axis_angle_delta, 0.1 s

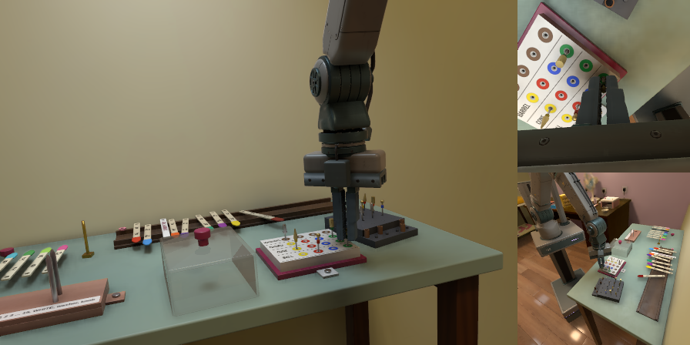R 529 141 46, 0 0 -100, -34 -94 0, 5. Camera -25 176 232, 97 16 -16, 15 -99 -8

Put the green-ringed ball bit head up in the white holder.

position: -0.1 0.0 0.0; gripper: 1.6
